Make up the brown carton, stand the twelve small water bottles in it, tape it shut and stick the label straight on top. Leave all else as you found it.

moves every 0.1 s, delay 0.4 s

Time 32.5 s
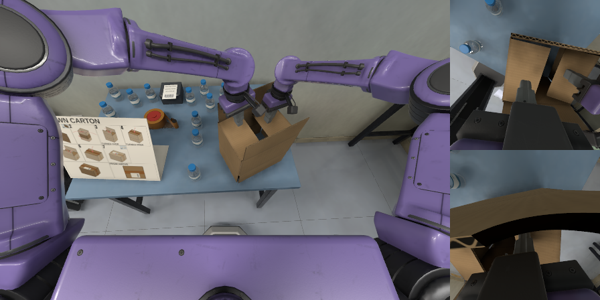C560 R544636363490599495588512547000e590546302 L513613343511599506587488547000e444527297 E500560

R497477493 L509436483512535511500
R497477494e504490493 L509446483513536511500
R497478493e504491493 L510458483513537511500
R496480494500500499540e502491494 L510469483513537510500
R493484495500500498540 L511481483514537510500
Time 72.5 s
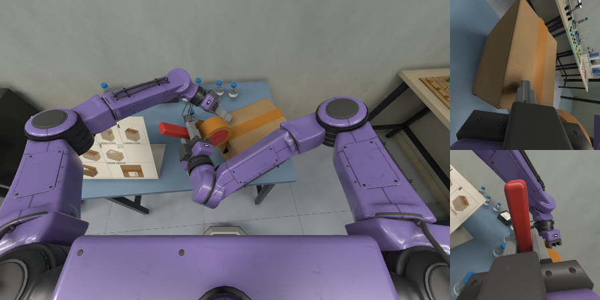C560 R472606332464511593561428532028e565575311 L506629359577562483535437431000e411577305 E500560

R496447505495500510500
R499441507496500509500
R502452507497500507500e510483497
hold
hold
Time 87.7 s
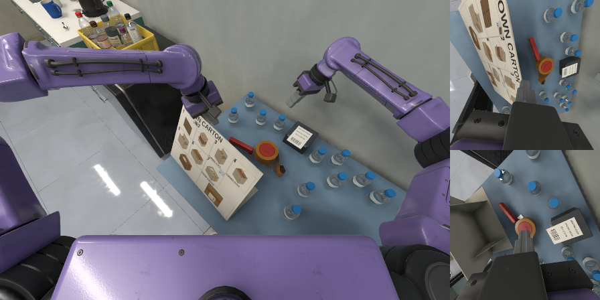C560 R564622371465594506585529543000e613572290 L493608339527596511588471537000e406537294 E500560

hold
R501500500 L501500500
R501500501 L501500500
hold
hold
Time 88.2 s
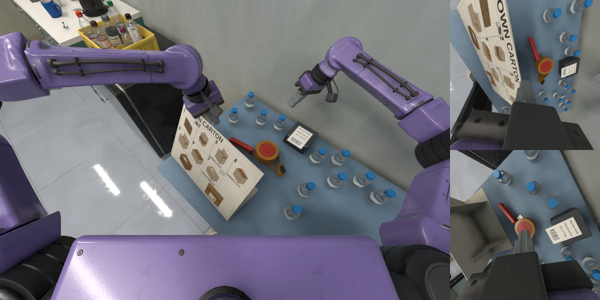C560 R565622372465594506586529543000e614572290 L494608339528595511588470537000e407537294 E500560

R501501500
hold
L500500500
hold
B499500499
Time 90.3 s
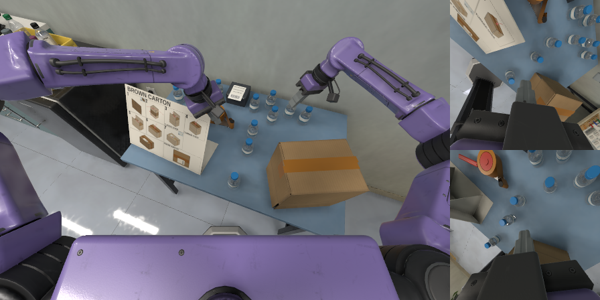C560 R566622372465593506586529543000e614572291 L495608340528595511588470537000e407537295 E500560

R497502504 L498502504 B497500490
R497502505 L497502504 B501500477
R499501503 B501500456
R503500499 L502499499 B501500440
R506499496 L505498497 B501500431
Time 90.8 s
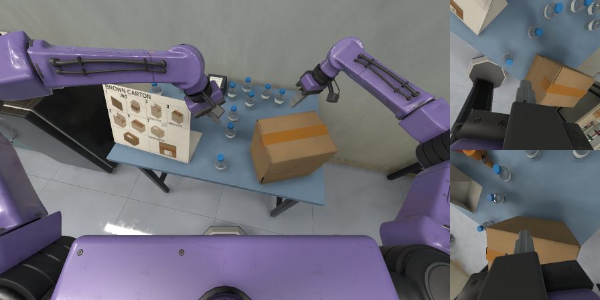C560 R566622372465593506586529543000e614572291 L495608340527595512588470537000e407537296 E500560

B501500430
L501500500 B501500436
B501500448
B501501466
R497499500 B501501485
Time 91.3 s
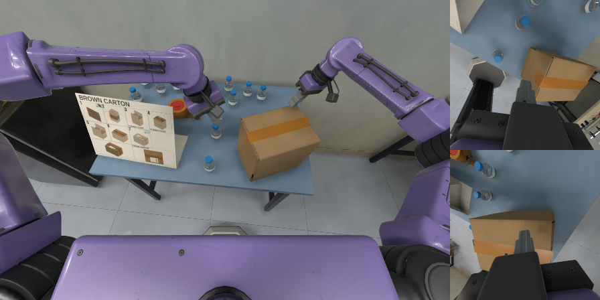C560 R566622372465594506586529542000e614572290 L495608340528595511588470537000e408536294 E500560

R497500501 L498500499
R497500501
hold
hold
hold
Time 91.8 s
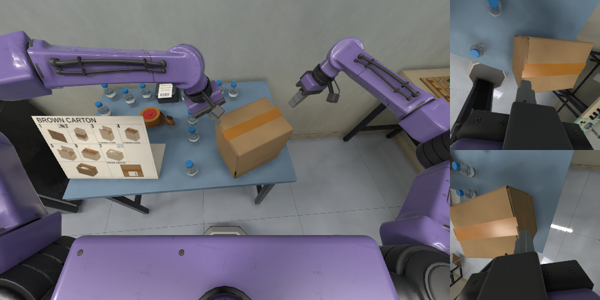C560 R566622372465594506586529543000e614572290 L495608340527596511588470537000e408536294 E500560

R499499498500499499500 L497499498 B500500500
R489493488497494494500 L479497494500504500500
R478485477494488488540 L457495488500507500500
R469478467492483483540 L438493483500511500500e446514467
R464474462491481479540 L427492479500512500500e440520459
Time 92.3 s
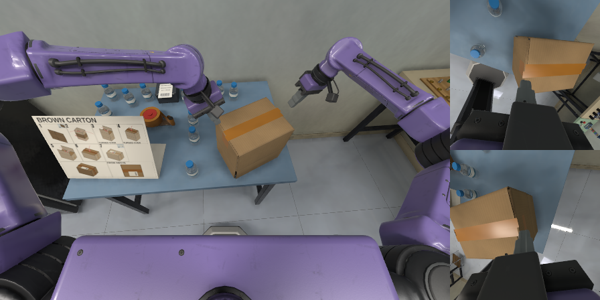C560 R565622372465594506586529543000e614571290 L495609340528595511588470537000e407536294 E500560

R464473460491480478523 L424492478500513500500e440525454
R465473460491480478500 L424493478500513500500e444529450
R466473460490479478500 L426493478500513501500e450531448
R466473461490479478500 L426493478499513501500
R466472461490479477500 L425492478499513501500
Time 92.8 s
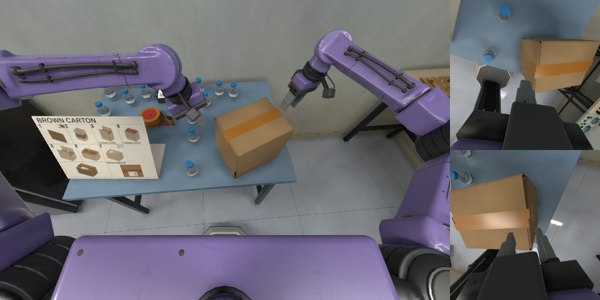C560 R557617363481598495582519554055e609565294 L478606335529595509591470528000e390541283 E500560

R465471461490479477500 L424492478499514501500
R465470461490479477500e450460512 L423492478499514501500
R466472463490480479500 L427493479500513501500
R475479473492485484500 L446495484499510501500
R485487484 L467497490
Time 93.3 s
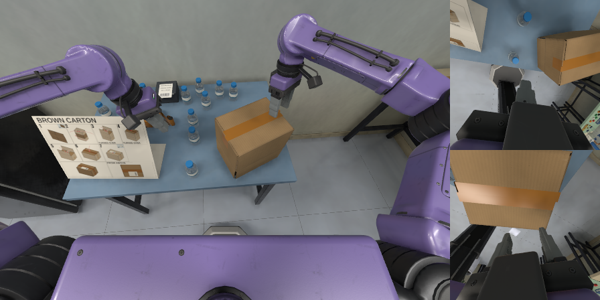C560 R545608350508598483570507571057e600555299 L453604328530595505594470515000e376550267 E500560

L486499495
hold
R502500500
L500500500
hold
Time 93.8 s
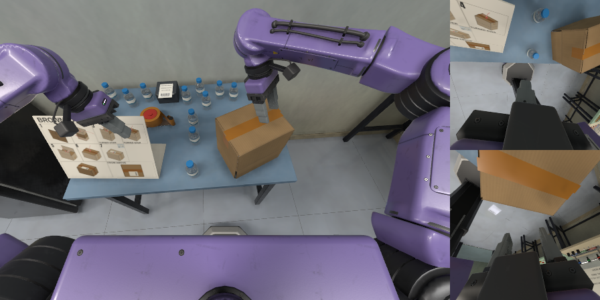C560 R535599338536590478553500585057e584542303 L429601321530595501595470500000e369563251 E500560

hold
R499499499 L498500500
R498499499 L498500500
hold
hold
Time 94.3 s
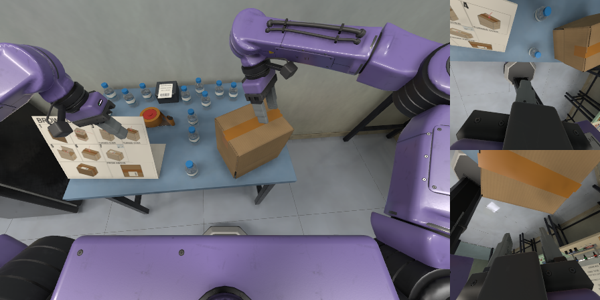C560 R534599338537590477552500585057e582542302 L428601321530596500596470500000e368563251 E500560

hold
hold
hold
hold
B500500502
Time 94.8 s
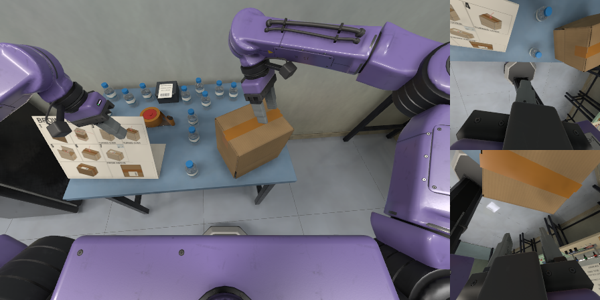C560 R534598337537590477552500585057e582542302 L428602321529596500596471500000e368564250 E500560

B500500509
B499500522
L499500499 B499500537
R498500499 B498500552
R497499499 B498500563
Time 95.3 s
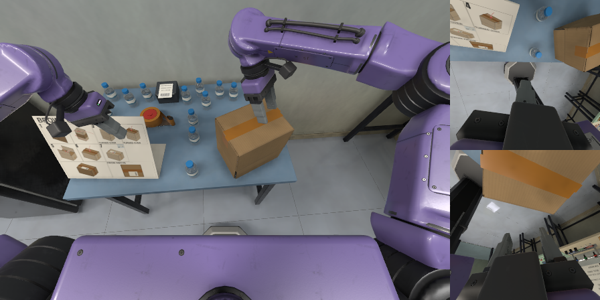C560 R533598337537590477552500585057e582542302 L428602321529596500596471500000e368564251 E500560

L498500499 B497500572
B497500578
B497500582
R500500500 L500499499 B497500583
B497500580
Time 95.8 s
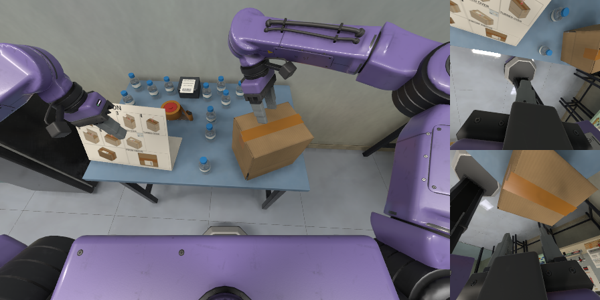C560 R533598337537590477552500585057e584542300 L427602321529596500596471500000e369564253 E500560

B497500575
B498500567
B498500556
B499500543
R502500500 L502500501 B499500529
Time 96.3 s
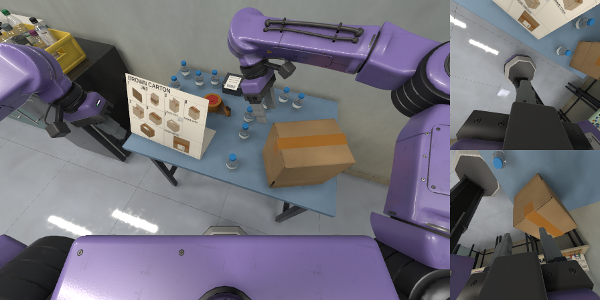C560 R533598337537590477552500585057e582542303 L427602321530596500596470500000e368564250 E500560

B499500515
R503500500 B503500506
L502500501 B513500505
B526500509
L500502504500500500500 B538500513
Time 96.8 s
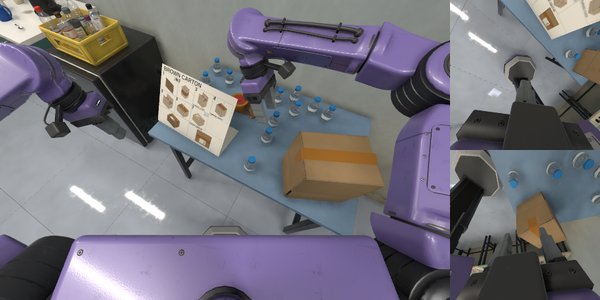C560 R533598337537590477552500585057e582542302 L427601321530595500595470500000e369564251 E500560

B549501517
B558501522
R499501502 B565501525
B569501526
B572502530
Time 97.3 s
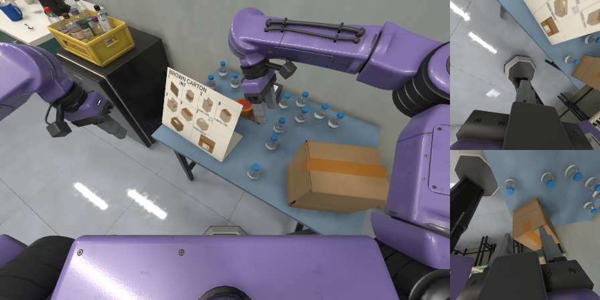C560 R533598338537590478552500585057e582542301 L428601321529596500596471500000e368564250 E500560

B573502531
B571502529
B567501526
B561501525
B553501522
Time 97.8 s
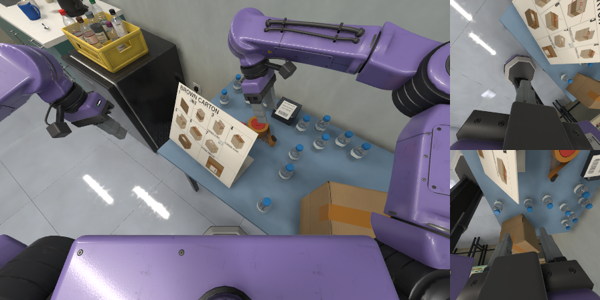C560 R533598337537590477552500585057e582542298 L427601321529596500596471500000e368564248 E500560

B543501519
B531500513
B519500507
R501498496
hold
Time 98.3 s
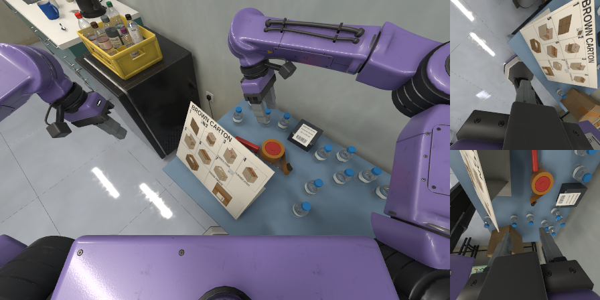C560 R533599337537590477552500585057e582541301 L428602320529596500596471500000e368564249 E500560

L501498497
hold
hold
hold
hold
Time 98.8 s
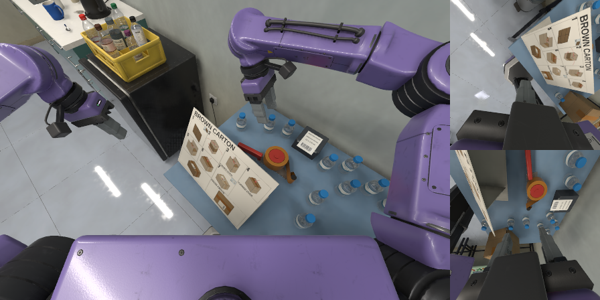C560 R533598337537590477552500585057e582542303 L428602321529596500596471500000e368564250 E500560

hold
R501519503
R500540508
R500559513e500542515
R500568515e499548515
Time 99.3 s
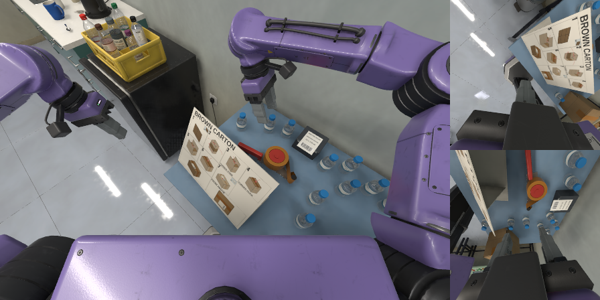C560 R533598337537590477552500585057e582541302 L428602321530596500596470500000e368564250 E500560

R501570515e497550514
R502571514e497552511
R501571513e494552509
R501571514e492551507
R500571515e489550504
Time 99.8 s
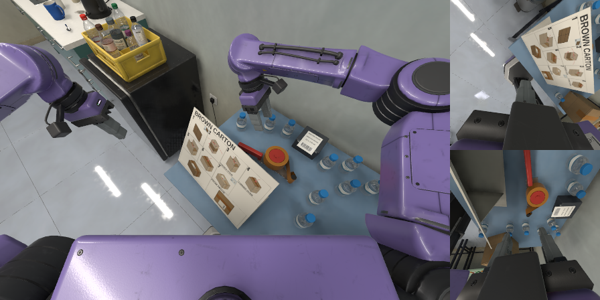C560 R534614341537590477552500585057e582550306 L428602321529596500596471500000e368564250 E500560

R501571515e487548502
R501571515e484547500
R501571514e479547499
R501571514e476545497
R501568514e473542495
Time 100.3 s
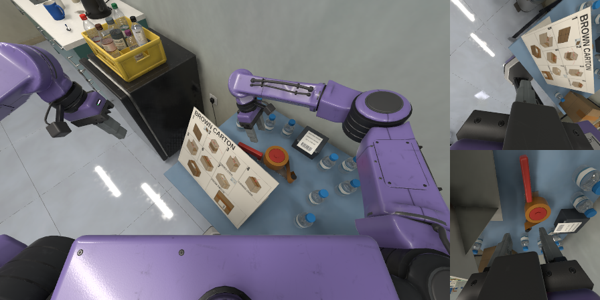C560 R534640346537590476553501585057e579569309 L428601321529596500596471500000e368564250 E500560

R500551510e479531495
R500531506
R500514503
hold
hold
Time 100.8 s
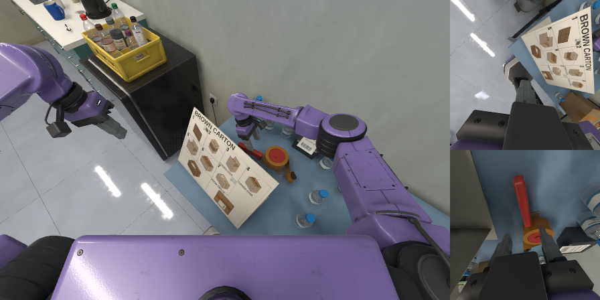C560 R534665351537590476553501585057e571586309 L428601321529596500596471500000e368564250 E500560

hold
R506514497
R512529494
R518542491
R520546491501501500500e506523491
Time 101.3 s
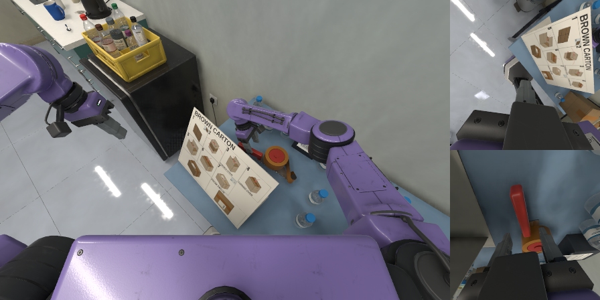C560 R534671353537590477552500585057e567591308 L428601321529596500596471500000e368564250 E500560

R517540492
R512530493
R507517496
R504508497500500500460
R501503499500500500460
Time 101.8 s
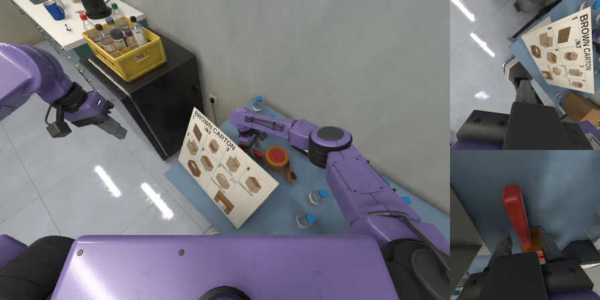C560 R539682350537590477553500585057e568595307 L428602321529596500596471500000e368564250 E500560

R501502499500500500463
R502502501
hold
hold
hold
